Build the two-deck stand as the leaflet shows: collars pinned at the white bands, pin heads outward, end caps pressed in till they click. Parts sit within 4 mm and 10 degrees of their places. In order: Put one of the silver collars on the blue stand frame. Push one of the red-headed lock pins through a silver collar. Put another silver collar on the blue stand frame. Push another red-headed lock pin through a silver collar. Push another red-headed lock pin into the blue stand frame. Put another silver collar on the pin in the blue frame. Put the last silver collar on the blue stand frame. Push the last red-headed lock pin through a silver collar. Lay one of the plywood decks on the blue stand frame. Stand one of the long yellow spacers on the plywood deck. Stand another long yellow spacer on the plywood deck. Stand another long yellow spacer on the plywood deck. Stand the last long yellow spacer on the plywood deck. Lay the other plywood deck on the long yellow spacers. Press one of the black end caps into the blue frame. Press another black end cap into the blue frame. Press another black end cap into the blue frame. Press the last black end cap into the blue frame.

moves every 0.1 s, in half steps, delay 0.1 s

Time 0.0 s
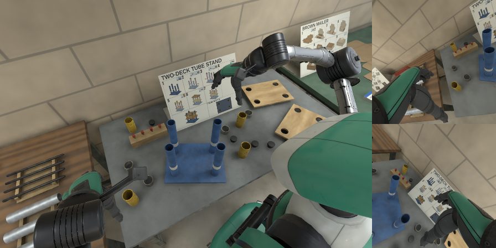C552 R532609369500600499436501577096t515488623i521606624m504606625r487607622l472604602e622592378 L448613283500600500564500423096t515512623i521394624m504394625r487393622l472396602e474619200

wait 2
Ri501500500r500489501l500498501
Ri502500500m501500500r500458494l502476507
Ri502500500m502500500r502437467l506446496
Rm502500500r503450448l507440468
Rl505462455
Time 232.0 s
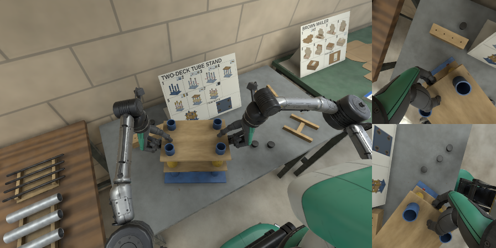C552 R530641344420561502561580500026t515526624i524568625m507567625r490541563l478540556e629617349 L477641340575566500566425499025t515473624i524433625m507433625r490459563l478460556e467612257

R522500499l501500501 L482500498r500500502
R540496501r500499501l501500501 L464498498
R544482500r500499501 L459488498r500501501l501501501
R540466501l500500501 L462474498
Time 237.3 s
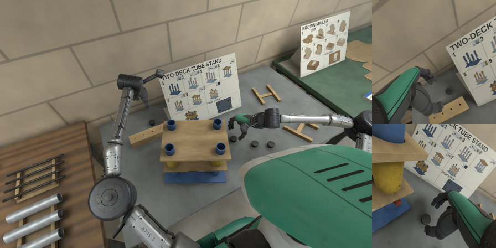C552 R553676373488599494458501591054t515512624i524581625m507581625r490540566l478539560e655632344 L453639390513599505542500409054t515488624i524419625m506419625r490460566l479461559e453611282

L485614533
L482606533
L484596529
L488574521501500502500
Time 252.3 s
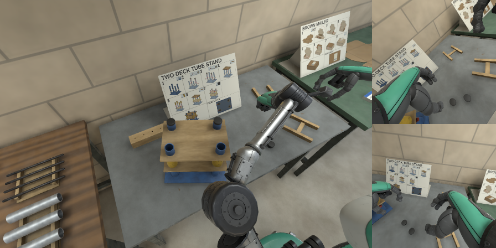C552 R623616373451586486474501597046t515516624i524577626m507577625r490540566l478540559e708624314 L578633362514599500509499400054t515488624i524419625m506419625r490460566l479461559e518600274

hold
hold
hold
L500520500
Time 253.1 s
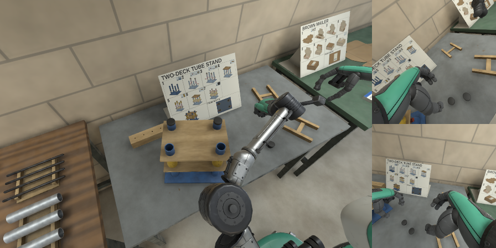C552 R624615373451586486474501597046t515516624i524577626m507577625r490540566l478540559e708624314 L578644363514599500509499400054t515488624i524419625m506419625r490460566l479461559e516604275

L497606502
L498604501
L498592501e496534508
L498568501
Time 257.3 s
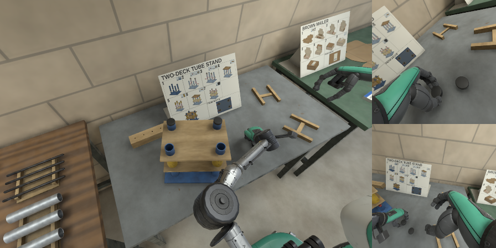C552 R624617373453587486473500596050t515514624i524580626m507580626r490540566l478540559e708624313 L578684363514599501509499400025t515475624i524435626m506435625r490460558l479460553e513620278

R500584503512486469500 L499436498500498500500m500509497r500499499l500499499
R501590504514484468500 L491424491500494500500e496462488
R501586504513486471500 L486410483500490500500e489454478
R501566502510490476500 L475400469500482500500r499499499l500499499e486446471
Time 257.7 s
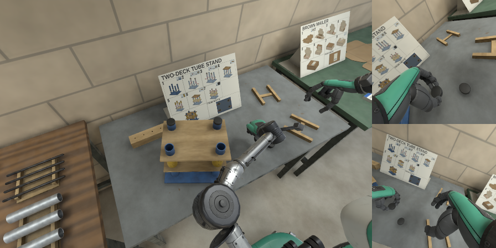C552 R624632374471595489465500594054t514512624i524581626m507581626r490540566l478540559e708626313 L578673362514599501510500400025t515475624i524435626m506435625r490459557l478459552e512614276

R500544500506492484500e498504501 L464392457500474500500e481444460
R499522498504496492500 L459386450500470500500e482446458
L459388450499470498500e486448456
L461388452497470500500e492450459
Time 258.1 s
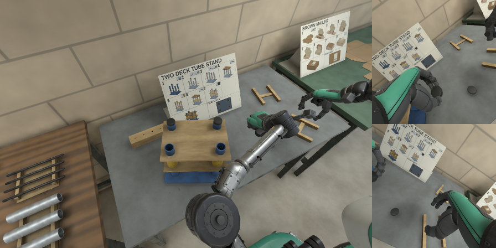C552 R625645375487599493458501591054t514512624i524581626m507581626r490540566l478540559e708628313 L571650355514599504525500403025t515475624i524435626m506435625r490458556l478458551e508602268

L461386452498472501500e497448458
L463392452498472501500e501452460
L466402456497474500500e505460467
L471426467497480500500
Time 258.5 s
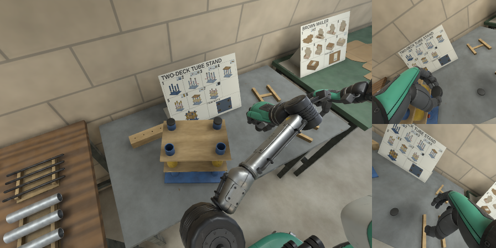C552 R625645375487599494458500591054t514512624i524581626m507581626r490540566l478540559e708628313 L561623344512599507548500412025t515475624i524435626m506435625r489458556l478458551e507592259

L480448480500486500500
L490474490
L496490495498498501500
hold
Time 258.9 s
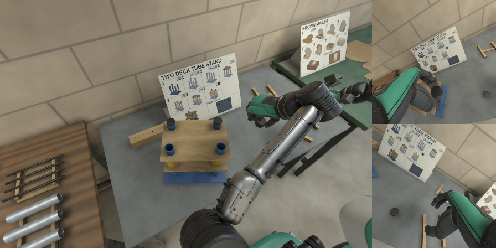C552 R625646375487599494458500591054t514512624i524581626m507581626r490540566l478540559e708628313 L557612339512599508557500418025t515475624i524435626m506435625r489458556l478458551e507588255

hold
hold
Lt501481495r500499500
L500500500
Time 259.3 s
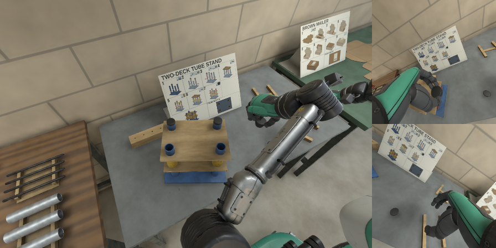C552 R625645375487599494458500591054t514512624i524581626m507581626r490540566l478540559e708628313 L556612339511599508558500418025t515475624i524435626m506435625r489458556l478458551e508587255

L501502502
hold
hold
hold
B500501500
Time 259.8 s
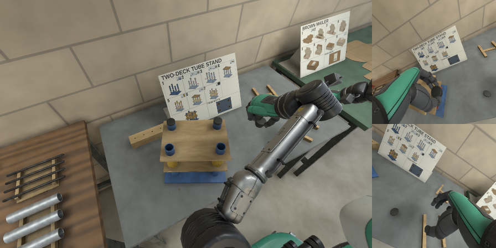C552 R625645375487599494458500591054t514512624i524581626m507581626r490540566l478540559e708628313 L557612339511599508557500418025t515475624i524435626m506435625r490457556l478458551e508587255

B500509500
L499498498 B501523500
B502538500
B502548500
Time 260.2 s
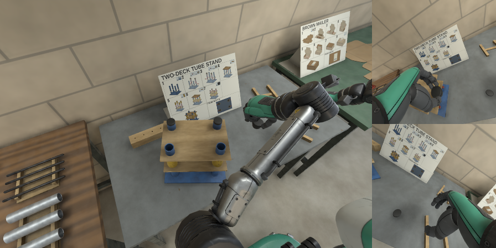C552 R622646374486599494458500591054t514512624i524581626m507581626r490540566l478540559e704628311 L554612338511599507557500418025t515475624i524435626m506435625r490457556l478458551e503587253

B502550500
B502545500
B501534500
B500519499
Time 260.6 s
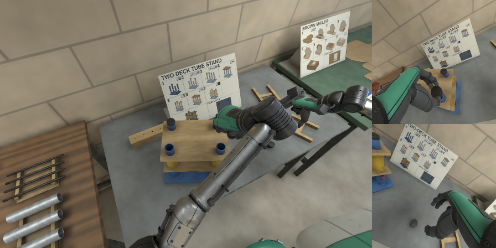C552 R601645365487599494458500591054t514512624i524581626m507581626r490540566l478540559e685628303 L532612329512599508558500418025t514475624i524435626m506435625r490457556l478458551e484587245

hold
hold
hold
hold
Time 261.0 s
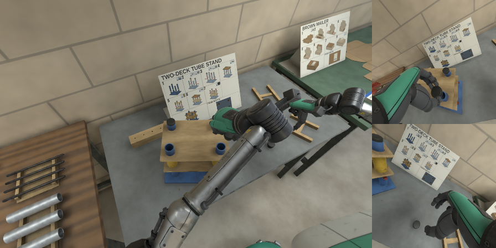C552 R598645363487599494458500591054t514512624i524581626m507581626r490540566l478540559e681628301 L530612327511599508557500418025t514475624i524435626m506435625r490457556l478458551e480587243

hold
hold
hold
hold
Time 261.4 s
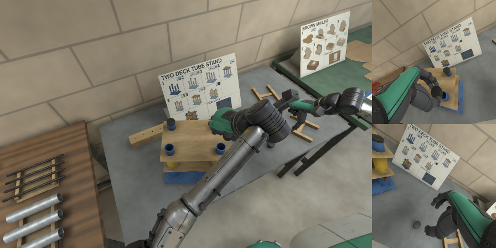C552 R598645363487599494458500591054t514512624i524581626m507581626r490540566l478540559e681628301 L529612327512599508557500418025t514475624i524435626m506435625r490457556l478458551e480587243

hold
R499502498
R499520498
R500542500
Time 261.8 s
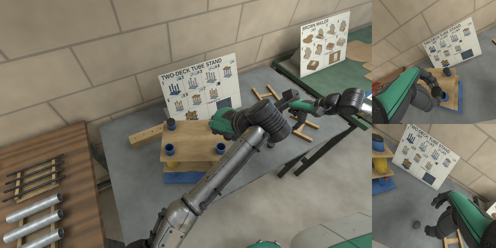C552 R598646363487599494458500591054t514512624i524581626m507581626r490540566l478540559e681628301 L529612327512599508557500418025t514475624i524435626m506435625r490457556l478458551e480587243

R498568501
R496586501
R497590500
R496586498
